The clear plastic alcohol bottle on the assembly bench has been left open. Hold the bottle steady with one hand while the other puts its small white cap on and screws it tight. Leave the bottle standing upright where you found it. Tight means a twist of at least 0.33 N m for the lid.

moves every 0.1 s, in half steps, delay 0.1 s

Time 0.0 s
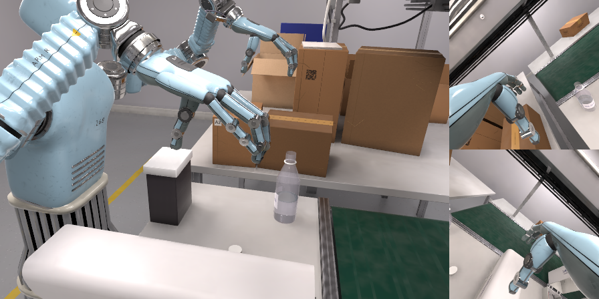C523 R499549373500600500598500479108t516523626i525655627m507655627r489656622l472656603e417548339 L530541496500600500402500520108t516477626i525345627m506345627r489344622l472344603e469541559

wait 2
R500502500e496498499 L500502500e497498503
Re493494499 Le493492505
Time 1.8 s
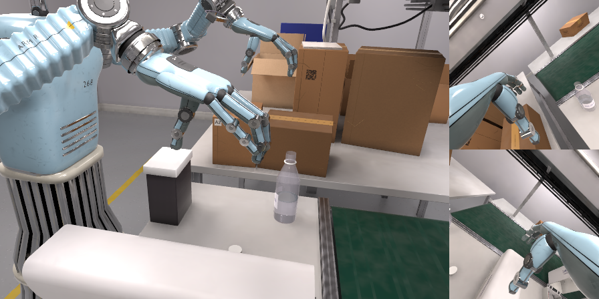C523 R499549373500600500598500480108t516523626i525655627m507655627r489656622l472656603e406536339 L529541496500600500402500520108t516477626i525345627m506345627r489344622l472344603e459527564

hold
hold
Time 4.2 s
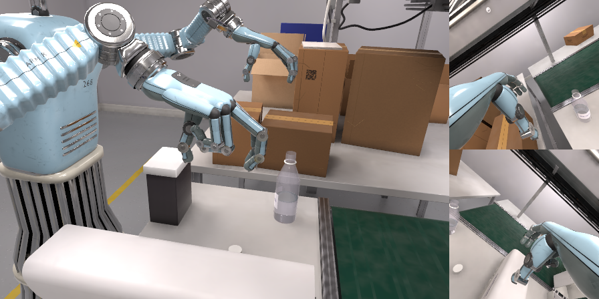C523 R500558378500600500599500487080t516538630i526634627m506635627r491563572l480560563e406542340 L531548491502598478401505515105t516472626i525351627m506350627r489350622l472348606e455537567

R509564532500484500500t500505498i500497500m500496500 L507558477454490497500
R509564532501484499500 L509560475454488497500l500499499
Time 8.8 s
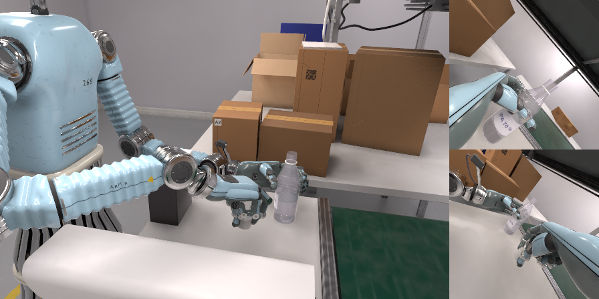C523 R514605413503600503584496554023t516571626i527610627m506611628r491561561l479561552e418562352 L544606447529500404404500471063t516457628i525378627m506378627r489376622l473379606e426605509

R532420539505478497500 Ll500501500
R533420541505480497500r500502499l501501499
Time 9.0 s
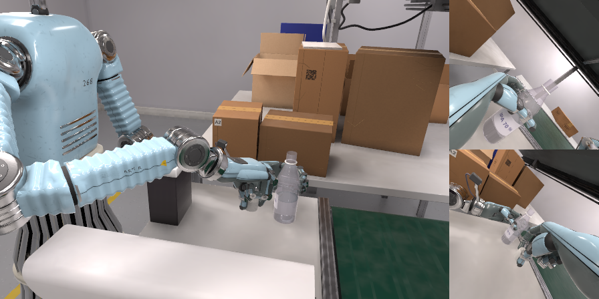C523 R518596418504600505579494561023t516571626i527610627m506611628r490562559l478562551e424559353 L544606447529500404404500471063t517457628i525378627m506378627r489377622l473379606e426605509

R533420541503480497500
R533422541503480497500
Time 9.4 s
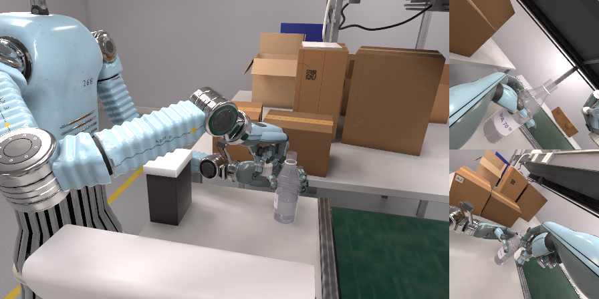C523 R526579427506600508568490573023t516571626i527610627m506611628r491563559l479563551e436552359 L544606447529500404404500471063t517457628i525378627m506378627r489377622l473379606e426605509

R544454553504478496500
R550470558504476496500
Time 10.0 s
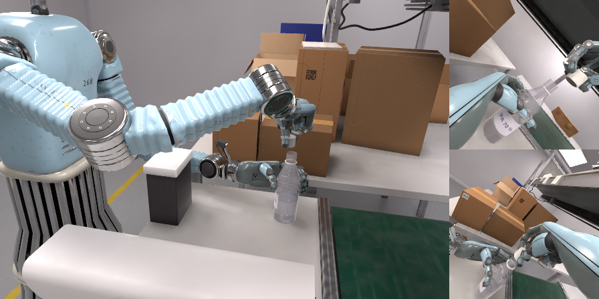C523 R541573445506599514546485588023t516571626i527610627m506611628r490564558l478563551e455547382 L544606447529500404404500471063t517457628i525378627m506378627r489377622l473380606e426605509

R511514512501496499500
R503510503500500497500
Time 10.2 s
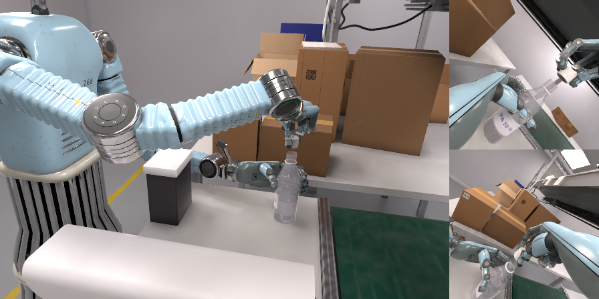C523 R543575447506599514544484588023t516571626i527610627m506611628r490564558l478563551e456548385 L544606447529500404404500471063t517457628i525378627m506378627r489377622l473379606e426605509

hold
hold
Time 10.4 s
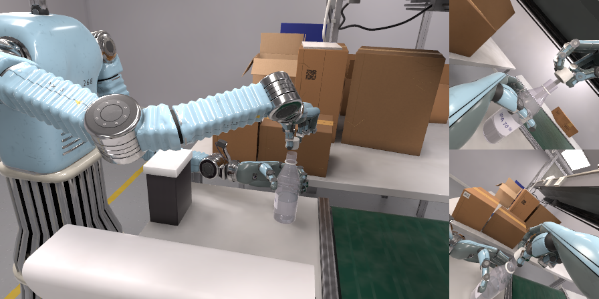C523 R543576447507599514544484588023t516571626i527610627m506611628r490564558l478563551e456548385 L544606447529500404404500471063t517457628i525378627m506378627r489377622l473379606e426605509

hold
hold
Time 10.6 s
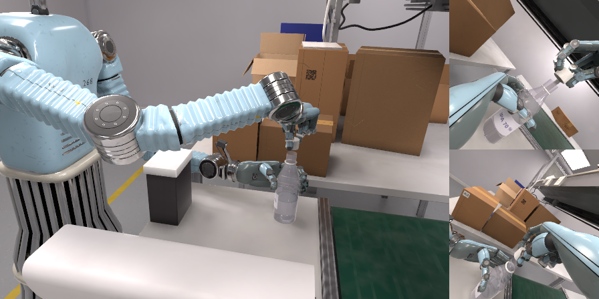C523 R543576447507599514545484588023t516571626i527610627m506611628r490564558l478563551e456548385 L544606447529500404404500471063t517457628i525378627m506378627r489377622l473379606e426605509

R499502499
R500504497499500499500
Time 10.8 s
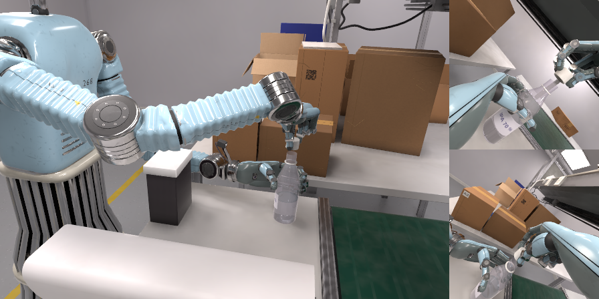C523 R543576446507599514545484588023t516571626i527610627m506611628r490564558l478563551e456548385 L544606447529500404404500471063t517457628i525378627m506378627r489377622l473379606e426605509

R500506497
R499510499499500499500
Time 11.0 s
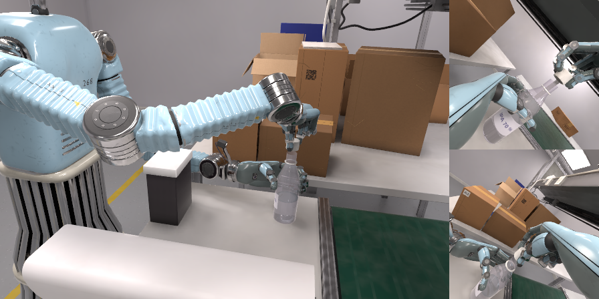C523 R543577446508599513544485588023t516571626i527610627m506611628r490564558l478563551e456549385 L544606447529500404404500471063t517457628i525378627m506378627r489377622l473379606e426605509

R499512499
R499512499
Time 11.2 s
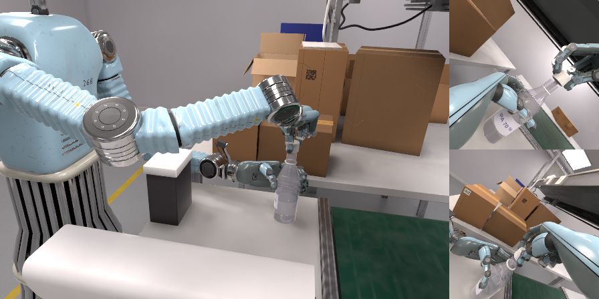C523 R543578446508599513544485588023t516571626i527610627m506611628r490564558l478563551e456549385 L544606447529500404404500471063t517457628i525378627m506378627r489377622l473379606e426605509

R500512500
R500512500
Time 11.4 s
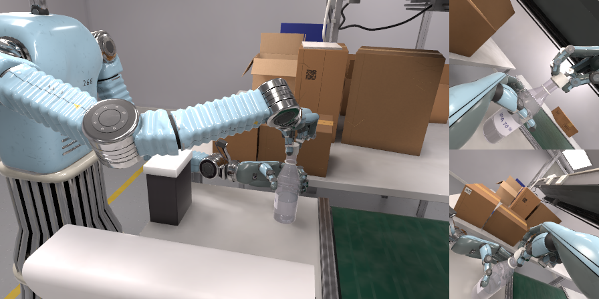C523 R543579446508599513544485588023t516571626i527610627m506611628r490564558l478563551e455550385 L544606447529500404404500471063t517457628i525378627m506378627r489377622l473379606e426605509

R500518500
R499526499
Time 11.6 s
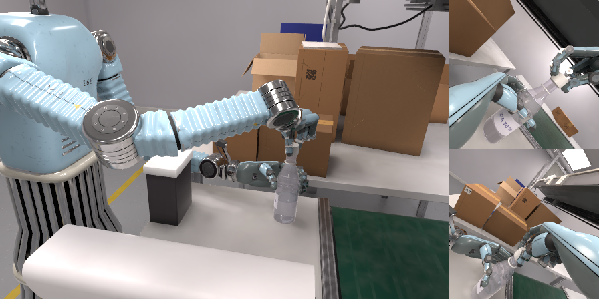C523 R543580446509599514544484588023t516571626i526610627m506611628r490564558l478563551e455550385 L544606447529500404404500471062t517457628i525378627m506378627r489377622l473379606e426605510

R499530499
R500534497
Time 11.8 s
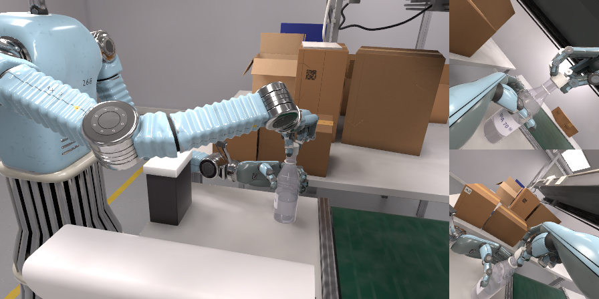C523 R543580446510599514544483588023t516571626i527610627m506611627r490564558l478563551e455551385 L543606447529500404404500471063t516457628i525378627m506378627r489377622l473379606e426605510

hold
R500532497496500502500
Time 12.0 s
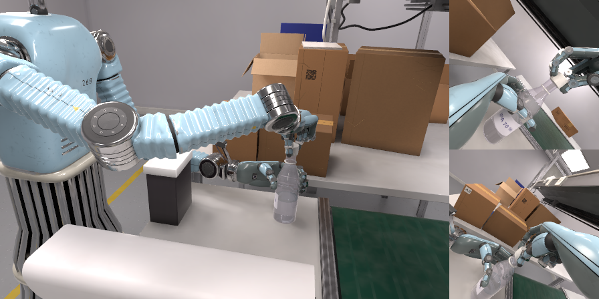C523 R543580446510598515544482588023t516571626i527610627m506611627r490564558l478563551e455551385 L543606447529500404404500471063t516457628i525378627m506378627r489377622l473379606e427605510

hold
Ri498489499m500490498
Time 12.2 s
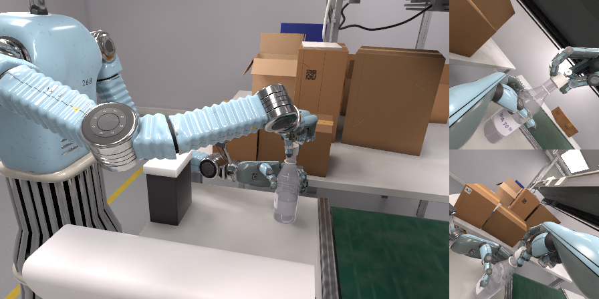C523 R543580446510598515544482588023t516571626i527610627m506611627r490564558l478563551e455552385 L543606447529500404404500471063t516457628i525378627m506378627r489377622l473379606e427605510

hold
R500526500
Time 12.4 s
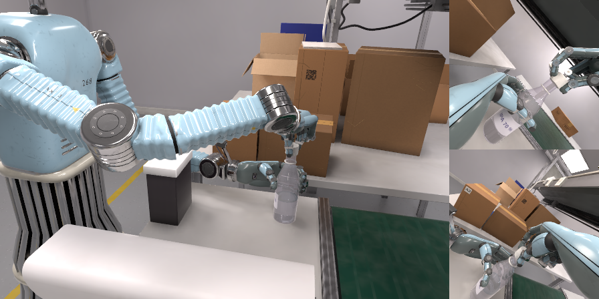C523 R543580446511598515544482588023t516571626i526611627m506611627r490564558l478563551e455552385 L543606447529500404404500471063t517457628i525378627m506378627r489377622l473379606e427605510

R500520500495500503500
R500512500493500502500
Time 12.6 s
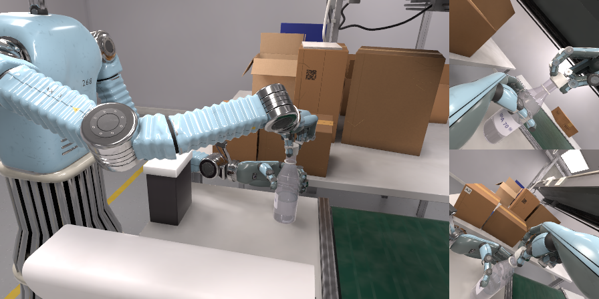C523 R543580446510598514544483588023t516571626i526611627m506611627r490564558l478563551e455551385 L543606447529500404404500471063t517457628i525378627m506378627r489377622l473379606e427605510

R499504501
R499500501496500502500
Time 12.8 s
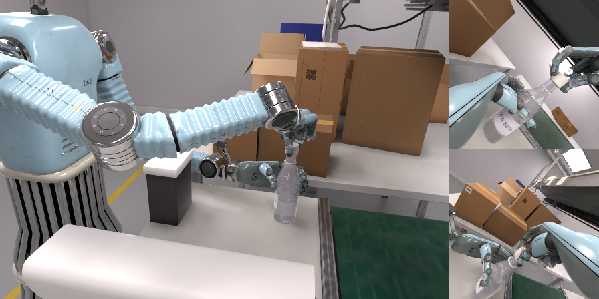C523 R543580446510599513544484588023t516571626i526611627m506611627r490564558l478563551e455551385 L543606447529500404404500471063t517457628i525378627m506378627r489377622l473379606e426605510

R499496501
R499496501497500500500
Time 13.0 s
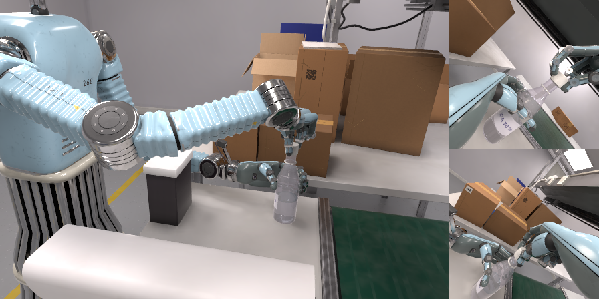C523 R543580446510599512544485589023t516571626i526611627m506611628r490564558l478563551e455550385 L544606447529500404404500471063t517457628i525378628m506378627r489377622l473379606e426605510

hold
hold
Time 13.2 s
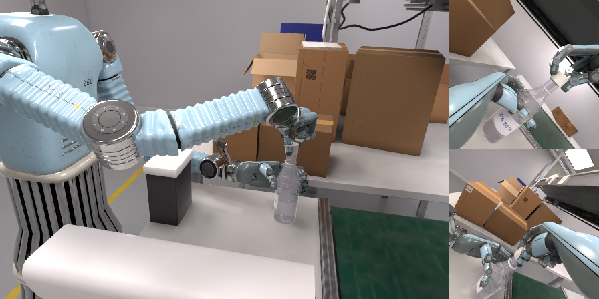C523 R543579446510599511544486589023t516571626i526611627m506611628r490564558l478563551e455550384 L544606447529500404404500471063t517457628i525378628m506378627r489377622l473379606e426605509

hold
R500498497504500498500
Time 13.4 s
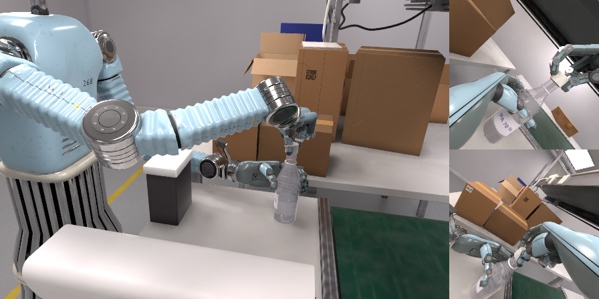C523 R543579446510599511544486589023t516571626i526611627m506611628r490564558l478563551e455550384 L544606447529500404404500471063t517457628i525378628m506378627r489377622l473380606e426605509

R501498496505500497500
R500500497504500498500
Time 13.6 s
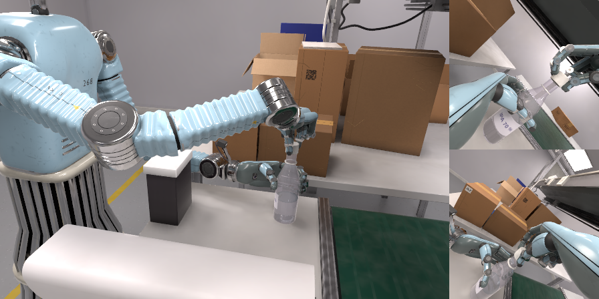C523 R543579446511599513544483588023t516571626i526611627m506611628r490564558l478563551e455551384 L544606447529500404404500471063t517457628i525378628m506378627r489377622l473379606e426605509

R500504500
R499508501 Lt499488501i498513499l501502501
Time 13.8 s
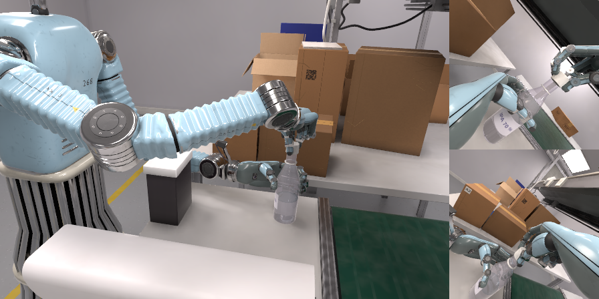C523 R543579446511598514544483588023t516571626i526611627m506611628r490564558l478563551e455551384 L544606447529500404404500471063t517457628i525378628m506378627r489377622l473380606e426605509

R499508501
R499504499
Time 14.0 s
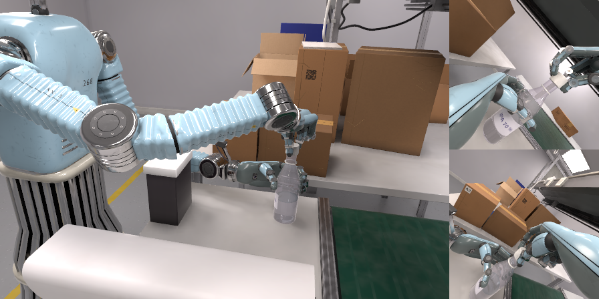C523 R543580446511598514544483588023t516571626i526611627m506611628r490564558l478563551e455552384 L544606447529500404404500471062t516457629i524379628m506378628r489377622l473380607e426605509

hold
R500500500 Lt500488500l501500500
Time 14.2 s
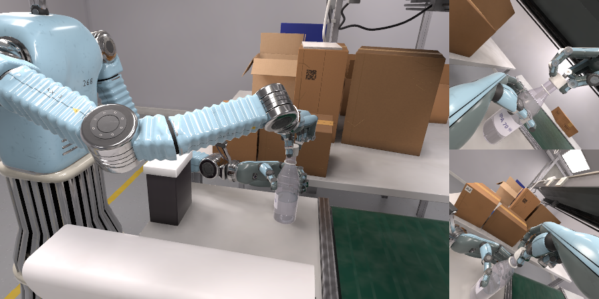C523 R543580446511598514544483588023t516571626i526611627m506611628r490564558l478563551e455552384 L544606447529500404404501471062t516457629i524379628m506378628r489377622l473380607e426605509

hold
hold
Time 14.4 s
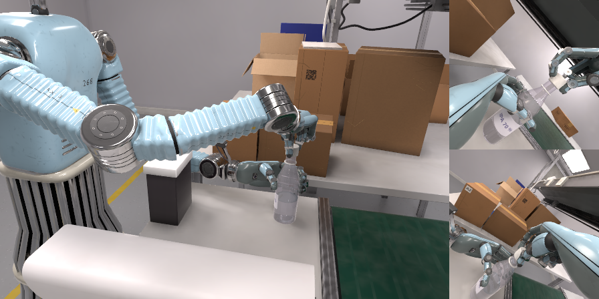C523 R543580446511598514544483588023t516571626i526611627m506611628r490564558l478563551e455552384 L544606447529500404404501471063t516457628i524379628m506378628r489377622l474380607e426605509

hold
R500502500 Li500512499l499500500
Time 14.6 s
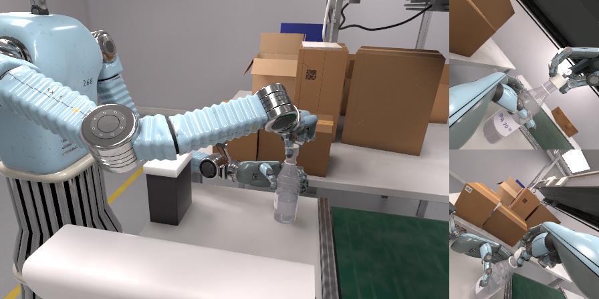C523 R543580446511598514544483588023t516571626i526611627m506611628r490564558l478563551e455552384 L544606447529500404404501471063t516458628i524379628m506378628r489377622l474380607e426605509

R499506501e498498496
R497512500
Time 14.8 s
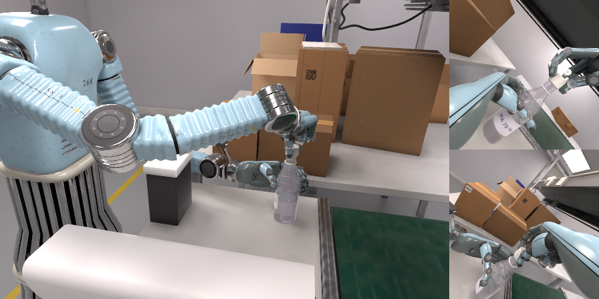C523 R543581446511598514544483588023t516571626i526611627m506611628r490564558l478563551e455552384 L544606447529500404404500471063t516458628i525379628m506378628r489377622l473379607e426605509

R499514499
R500512500
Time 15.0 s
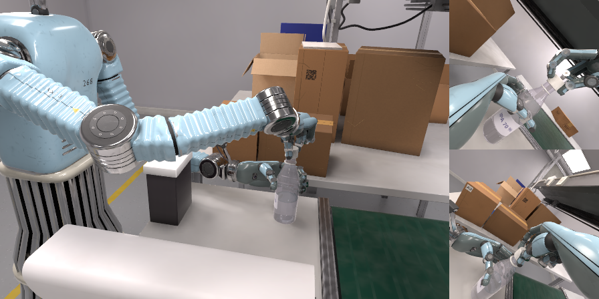C523 R543583446511598514544483588023t516571626i526611627m506611628r490564558l478563551e454552384 L544606447529500404404500471063t516458628i525379628m506378628r489377622l473379607e426605509

R500508500
hold
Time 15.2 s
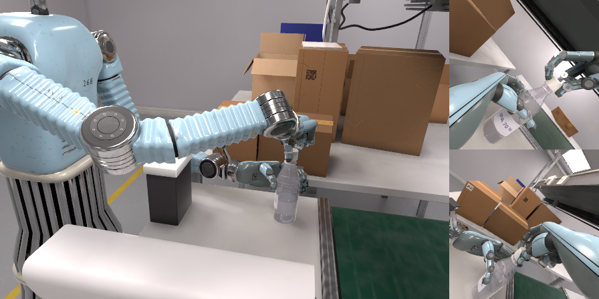C523 R543584446511598514544483588023t516571626i526611627m506611628r490564558l478563551e454553384 L544606447529500404404500471063t516457628i525379628m506378628r489377622l473379607e426605509

hold
hold
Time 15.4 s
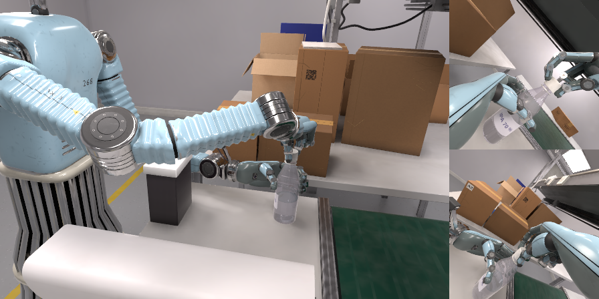C523 R543584446511598514544483588023t516571626i526611627m506611628r490564558l478563551e454553384 L544606447529500404404500471063t516457628i525379628m506378628r489377622l473379607e426605509

R500502500499516499500
R499506501499534499500
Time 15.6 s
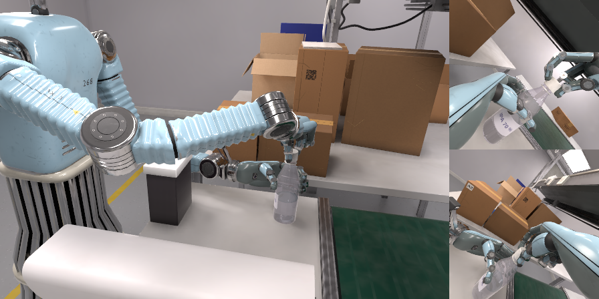C523 R543584446512598513548483586023t516571626i526611627m506611628r490564558l478563551e453554382 L544606447529500404404500471063t516457628i525378628m506378628r489377622l473379607e426605509

R494506500500546500500
R496506502499552501500
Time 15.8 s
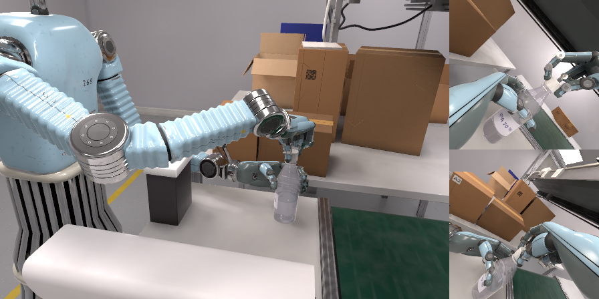C523 R543584446514598510562483576023t516571626i526611627m506611628r490564558l478563551e450555377 L544606447528500404404500472063t516457628i525378628m506378628r489377622l473379607e426605510

R496506504499554501500
R496508507500556500500
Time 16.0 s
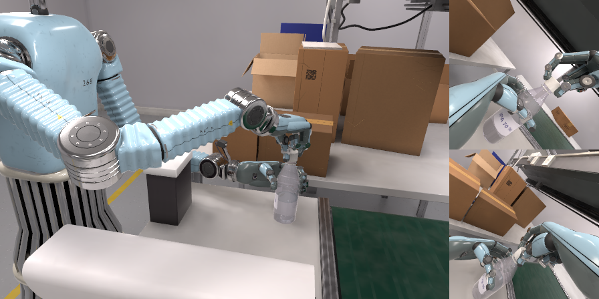C523 R542584446515599507577484562023t516571626i526611627m506611628r490564558l478563551e448555374 L544606447528500404404500472063t516457628i525378628m506378628r489377622l473379607e426605510

R497508506499562499500
R499506504499568499500
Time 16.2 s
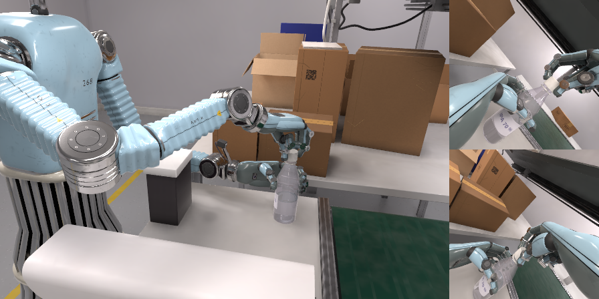C523 R542584447517598503589483543023t516571626i526610627m506611628r490564558l478563551e448559377 L543606447529500404404501471063t516457628i525378628m506378628r489377622l473379607e426605510

R502506504499570499500
R502506504497572500500
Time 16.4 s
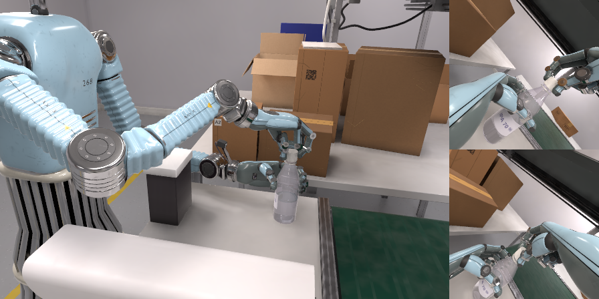C523 R542584447518598499597482518023t516571626i526610627m506611628r490564558l478563551e449563384 L544606447529500404404500471063t516457628i525378628m506378628r489377622l473379607e426605510

R502506504499570501500
R500504506497568500500
